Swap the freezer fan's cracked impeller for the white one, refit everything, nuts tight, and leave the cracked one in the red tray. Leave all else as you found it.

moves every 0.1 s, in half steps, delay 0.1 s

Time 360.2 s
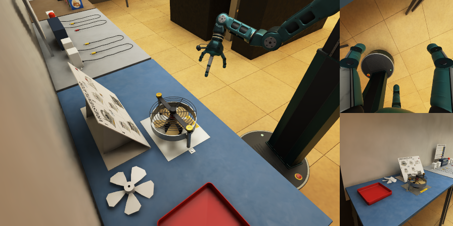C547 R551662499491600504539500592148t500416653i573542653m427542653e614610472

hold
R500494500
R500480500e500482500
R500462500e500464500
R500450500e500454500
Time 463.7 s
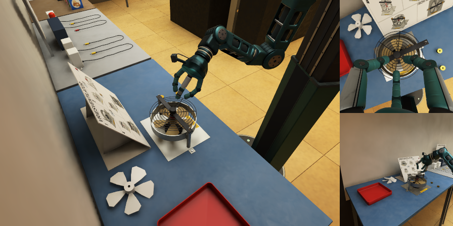C547 R503627399456588484531532590038t500472652i524514653m476514652e593609434

R476528491513500461500
R479524492512500464500
R479524492513500466500
R481524493511500471500
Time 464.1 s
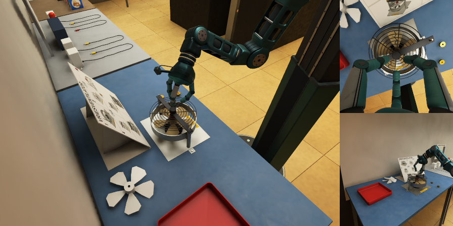C547 R499632397481598493537514592038t500472652i524514653m476514652e576604430

R482526495509500476500t500501501i499499500m501499500
R490534498506500484500t500504499i493496497m507496498
R495542498503500492500t500501500i498499500m502499500
R500538500t500505500i496498500m504498500
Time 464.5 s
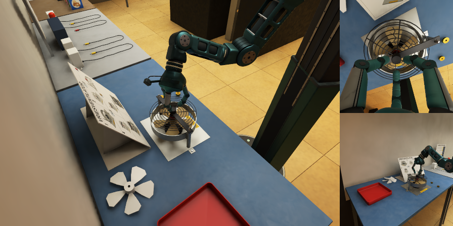C547 R496638396499600500538501592035t500473652i522513652m478513652e565599427

R500526500i498499501m503499501
R500514500i496498500
R500504500500500500500t500505500i496498500m504498500
R500500500t500505500i496498500m505497500
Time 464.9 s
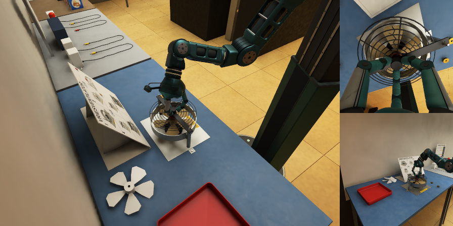C547 R496644396500600500538500592026t500478652i519511652m482511653e566600427

Rt500501499i499499499m502499499
Rt500508496i489493494m512493494
Rt500516492i479488487m521488487
R500498500t500515493i481489489m519489489
R500486500
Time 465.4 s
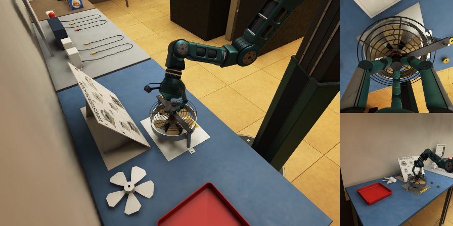C547 R496645396500600500538500592022t500480652i517510652m484509652e566600427

R500472500
R498464501
R500462500
R500462500t500516492i479488488m521488487
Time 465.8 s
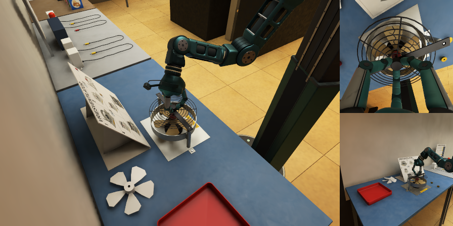C547 R496640396500600500538500592022t500481652i517510652m484509652e565599427

R505462496t500518491i477487486m523487485
R520470482500494500500t500520490i475485484m526486483
R538478467500486500500
R561488450500478500500
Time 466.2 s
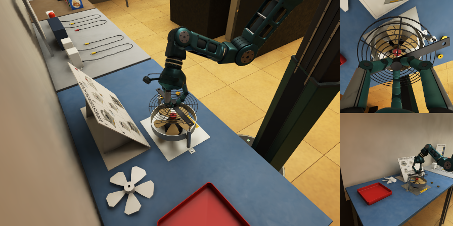C547 R497633395500600500537500593021t500481652i517510652m484509652e564599426

R575494437500474500500
R584498429500472500500
R585500426499470498500
R587500425499470498500
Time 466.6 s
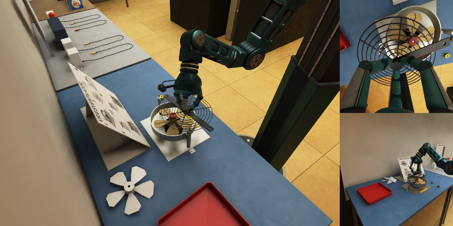C547 R511632383499600500521500598021t500481652i517510652m484509652e571602423

R587498425499470498500
R588498427499468498500
R587500425500468500500
R586512428500468500500
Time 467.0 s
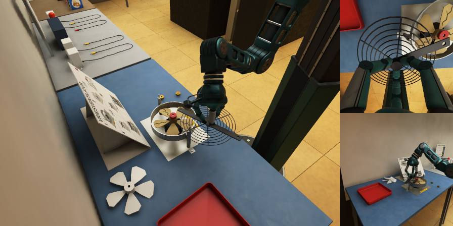C547 R530632368500600500499500600021t500481652i517510652m484509652e578603418

R579528433499466498500
R561558450499466498500
R540588467499468498500
R524602480499470498500
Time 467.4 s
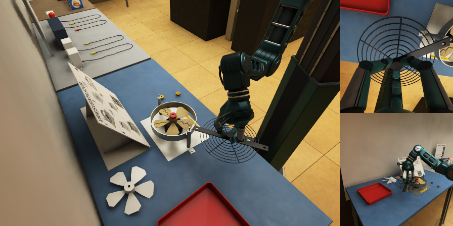C547 R546638354500600501475499597021t500481652i517510652m484509652e584604415

R516600486497472499500
R511592491498474501500
R509580491498478501500
R508564494498486501500
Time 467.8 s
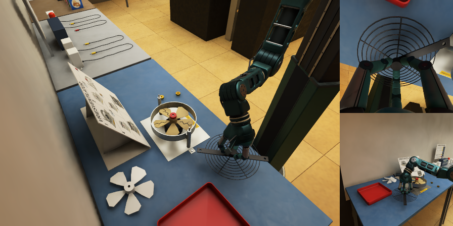C547 R550659351500600501456499590021t500481652i517510652m484509652e586605415

R505552496500492500500
R502540499
R498528501t500515492i480489488m520489488
R499514503t500505498i493496497m507496497
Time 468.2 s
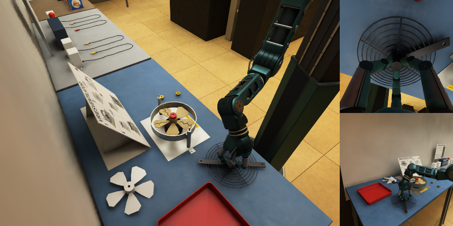C547 R551671350500600501449499586021t500481652i517510652m484509652e585604414

Rt500499500i501500500m499500500
Rt500499500
Rt500498500i501501500m499501500
Rt500498500i501501500m498501500
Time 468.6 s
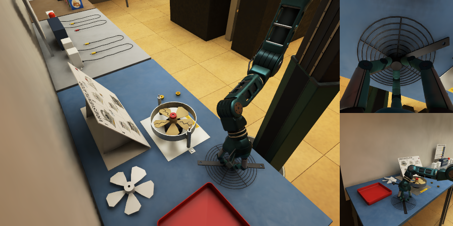C547 R551672350500600500449500586026t500479652i519511652m482510653e585604414

Rt500495500i505503500m494503500
Rt500494500i506504500m494504500
Ri505503500
hold
hold
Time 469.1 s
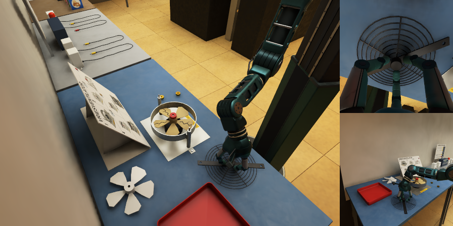C547 R551673350500600501449500586038t500473652i524514652m476514653e585604414

hold
R500486500t500498500i501501500m499501500
R500472500
R500460500
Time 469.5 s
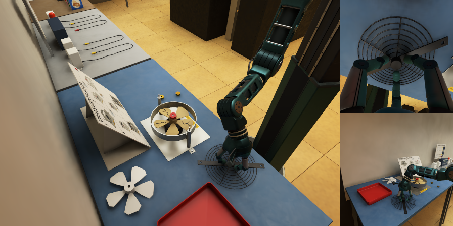C547 R551671350500600500449500586041t500471652i525514652m475514653e585604414

R499454503498502501500
R492448510496508502500
R482448523493516503500
R472456535488524508500
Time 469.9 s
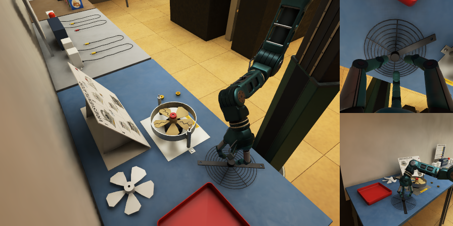C547 R550661351499600498452501588043t500470652i526515652m475515653e586605416

R465468544484530509500
R461472549484534509500
R461472550485534511500
R461472549485534511500
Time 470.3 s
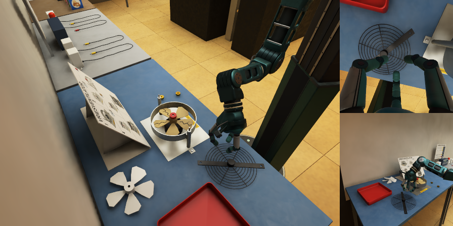C547 R542654360491599489472509596043t500470652i526515652m475515653e591608424

R461472549485534511500
R461472549483534512500
R461472549483534512500
R461472549485534511500
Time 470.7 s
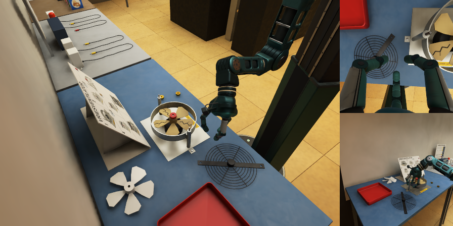C547 R534648370480596480495519598043t500470652i526515652m475515653e598609432

R461474549485534511500
R460476547485534511500
R460476547483534512500
R458474548483534512500
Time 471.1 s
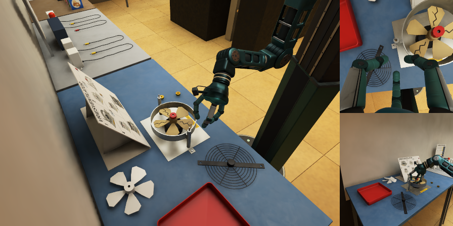C547 R525642379468592476517530594043t500470652i526515652m475515653e604610436

R460476547485534511500
R460476547485534511500
R458476548483536512500
R458474548483536512500
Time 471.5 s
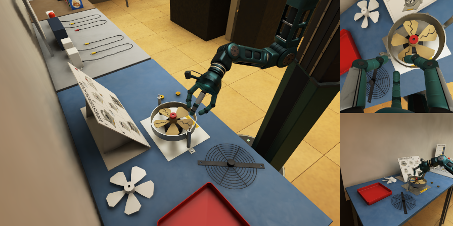C547 R516637389455586475535543583043t500470652i526515652m475515653e609610438

R459476545484534509500
R460482538488532503500
R459492532494532496500
R465506516501524482500
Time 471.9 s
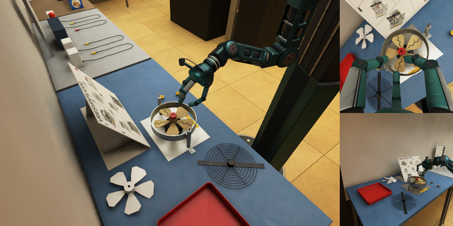C547 R507632398446581478552552567043t500470652i526515652m475515653e610610438

R473518499506518471500
R476522491508514465500
R478524490508514464500
R479524492508514464500
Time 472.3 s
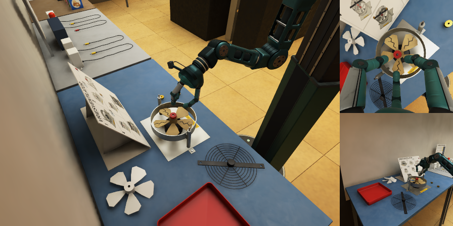C547 R502636398461591488569537561043t500470652i526515652m475515653e599609435

R479524492508512464500
R479524492508512465500
R480524494507510468500
R482524495507510473500
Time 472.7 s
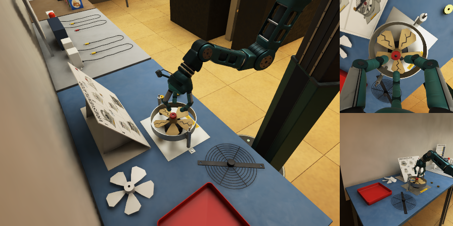C547 R498642397485599496582515556043t500470652i526515652m475515653e583607429

R485524496506508475500t500502500i498499500m502499500
R490532498504506485500t500503499i496498498m505497498
R495540498501502493500t500502500i498499500m502499500
R500538500t500504500i496498500m504498500
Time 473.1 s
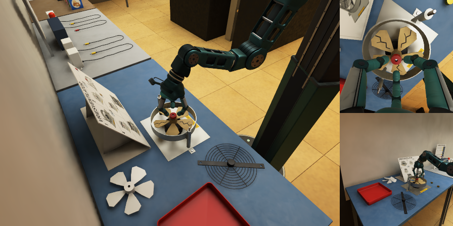C547 R496648396500600500586500552038t500472652i523514652m477513652e573603426

R500526500
R500514500t500504500i497498500m504498500
Rt500504500i496498500m504498500
R500500500t500504500i496498500m504498500
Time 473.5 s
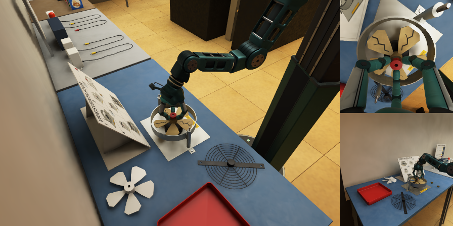C547 R496653396500600500585500552030t500476652i521512652m480511652e573603426

Rt500504500m504498500
Rt500499500i499500500m501500500
Rt500504498i494497497m507496497
R500500500500494500500t500510495i487492493m514492492
R500500500502454499500t500519491i477487486m524486485
R501500502502412499500t500525487i470483479m530482478
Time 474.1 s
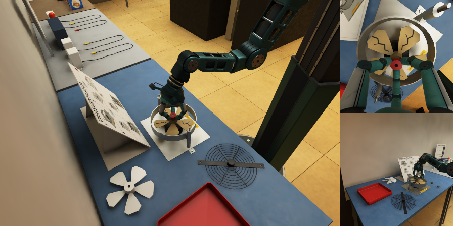C547 R496653396500600500585500553024t500479652i518510652m483510652e573603426

R499500503500388500500t500525487
R499498503497382499500t500524487i470483479
R499498503497382499500
R498498501500382500500i470482478
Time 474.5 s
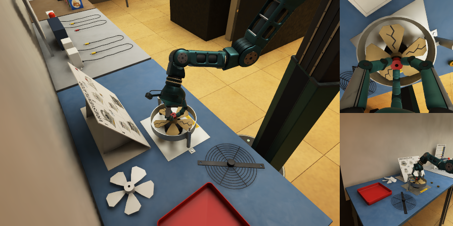C547 R496653396500600501530499595022t500481651i517510651m484509651e565599427

R498498501500382500500
R498498501499388498500t500518491i476486485m523487485
R497498499499426498500t500506497i491495496m508495496
R499498498499476498500t500499500i501500500m499500500
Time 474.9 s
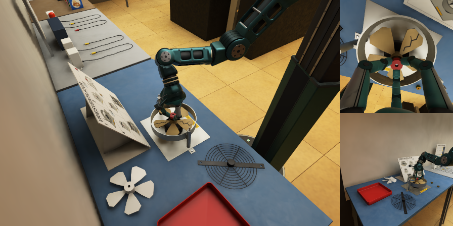C547 R496653396499600500451500587022t500480651i517510651m484509651e552590425

R499500498500540500500t500499500
R500500500502588499500t500499500i502501500m499500500
R501500502502612499500t500498500i502501500m499500500
R502500499500616500500t500497500i503502500m498501500
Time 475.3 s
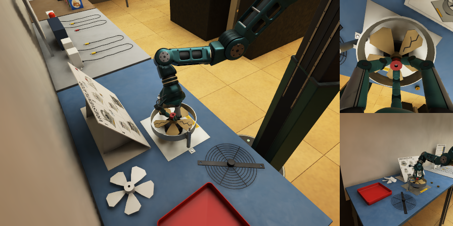C547 R496653396500600501467500594027t500478652i519511652m482511652e554592426

R502500499499618503500t500497500m498501499
R502500499499616503500t500501501i499499501m499500500
R502500499500616500500t500503501i497498501
R502500499500608500500m499501501
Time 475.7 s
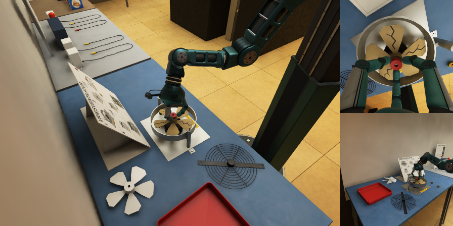C547 R496653396500600500548500588032t500475652i521512652m480512652e568601427

R499500498501572502500t500505500i495497500
R500500500501532502500t500501500i495497500
Rt500504498i494497497m505497498
Rt500511495i485491492m514492494
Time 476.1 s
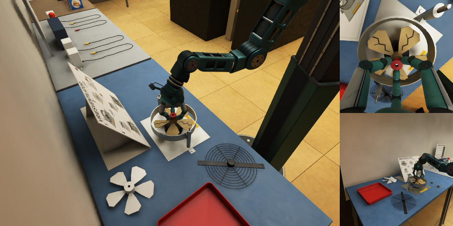C547 R496652396500600500586500552028t500479653i518511654m479512653e573603426

R502502499t500519491i478487486m522487488
Rt500519490i477487485m521488487
R502500499500492500500t500518491i478487486m520488488
R504500498500454500500t500516492i479488487m519489489
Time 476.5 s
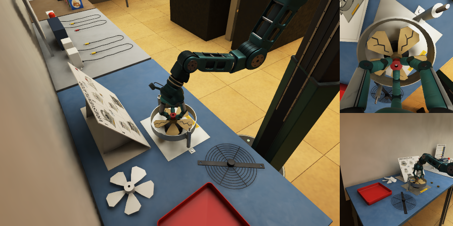C547 R495653396500600500586500551022t500481652i516509652m482510651e573603426

R504500498499410498500i480488488
R502500499499386498500t500515493i481489489m517490491
R502500499500382500500t500513494i483490490m516491492
R503500501500382500500t500512495i484491491m514492493
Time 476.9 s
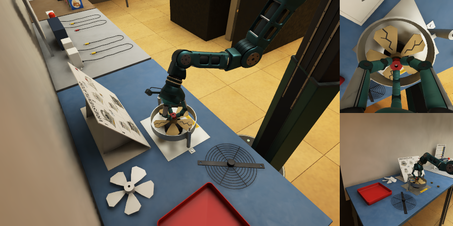C547 R495653396500600501549499587022t500481652i516509652m482510651e568601427

R503500501499382498500i485491492
R503500501499382498500t500511495i486491492m513493494
R503500501499390498500t500508496i489494494m510494495
R503500501499428498500t500503499i496498498m503498499
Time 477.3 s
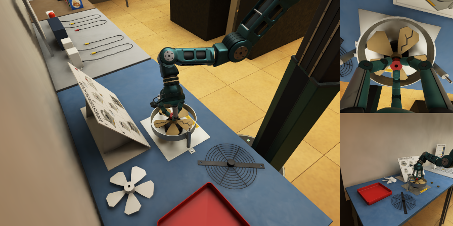C547 R496653396499600500468499595023t500480652i516509652m482510651e555593426

R503500501499478498500t500499500i501500500m499500500
R501500502502540499500t500499500
R501500502502588499500t500498500i501501500m499501500
R501500502500614500500t500498500i501501500m498501500
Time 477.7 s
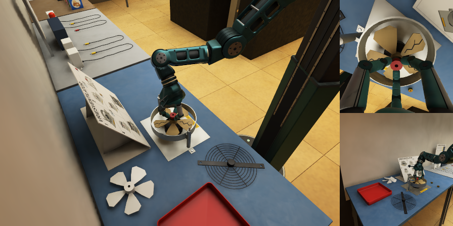C547 R496653396500600500449500586026t500479652i518511653m481511652e551590425

R502498499499620503500t500495500i504502499m496502500
R499498498499620503500i504503500
R499498498499618503500t500501500i497498500m501499501
R499500498499618503500t500500501i497498500
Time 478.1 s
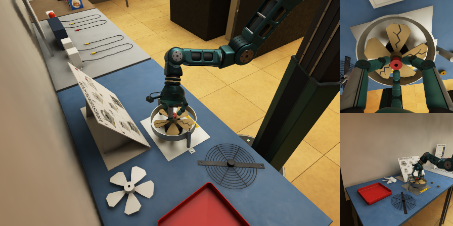C547 R496653396501600501528499596034t500474652i521512652m478513652e565599427

R499500498499610503500t500499500i496498500
R499498498499572503500t500498500i496497500m504497500
R499498498501524502500m505497500
R500500500502460499500i499500500m505497500
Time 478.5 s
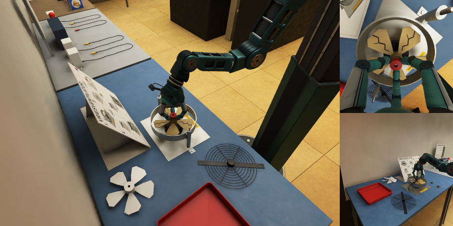C547 R496653396500600500584500554030t500474653i519511653m481511653e573603426

R500500500502412499500t500501500i497499499m501499500
R498500501500386500500t500505498i492496496m506497496
R496500500498382501500t500509497i487493494m511494494
R495498498497380499500t500511496i484491492m513492492
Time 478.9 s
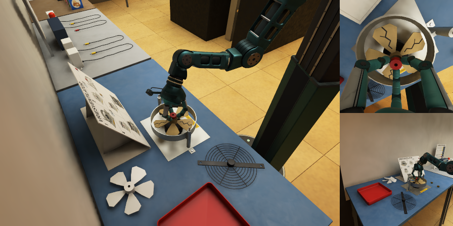C547 R496653397500600502550498587027t500475652i518510653m483510653e568601427

R496498495497382499500
R498498495497382499500
R499496494497388499500t500506498i489494495m509495496
R499496494499426498500t500502500i496498499m503498499
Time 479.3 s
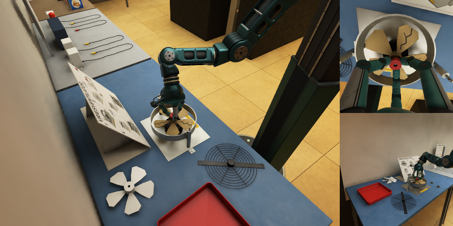C547 R496653397499600501469499595022t500477651i516509652m485509651e555593426

R501498493499476498500t500499500i501500500m499500500
R502498495500538500500t500499500i501501500m499501500
R503498497500586500500t500498499i502501499m499501499
R504500498500612500500t500497500i502501500m499500499
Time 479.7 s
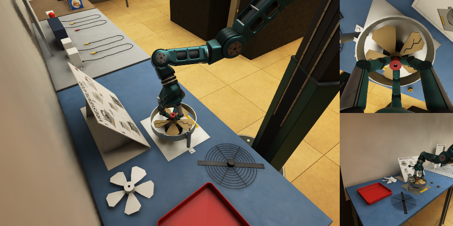C547 R495653397500600500450499586026t500476652i517510653m482510652e551590425

R503500497498618501500t500497500i503501500m499500499
R501500497498618501500t500499500
R502500499500618500500t500501501i499500500m501499501
R500500500501618502500t500503501i499500500m503498501
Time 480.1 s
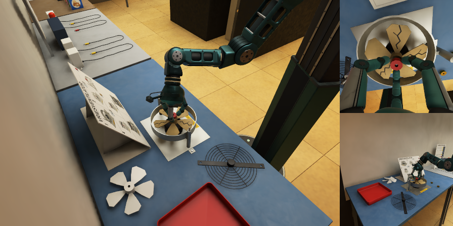C547 R496653396501600500528499596031t500473652i520512653m481511652e565599427

R499500498499610503500t500503501
R499500498499572503500t500505500m504497500
R500500500501530502500t500505500m500500499
Rt500505500m500500499
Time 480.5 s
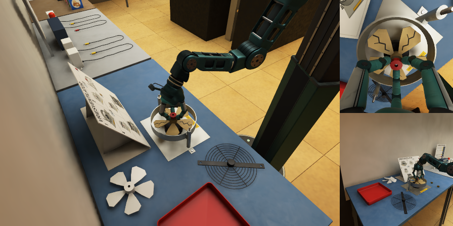C547 R496653396500600500584500554028t500477653i520511653m482510653e573603426

R498500501t500502499i497498499m505497498
Rt500505497i492495496m511494495
Rt500507496i489494495m514492494
R500500500500492500500t500508497i489494495m514492494
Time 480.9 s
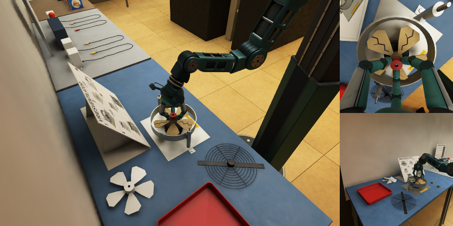C547 R496653396500600500586500552025t500479652i519511652m483510653e573603426

R500500500500454500500t500507497i491495496m512493495
R498500501500412500500m511494495
R498500501500388500500
R498500501499382498500t500508497i490494496m512493494
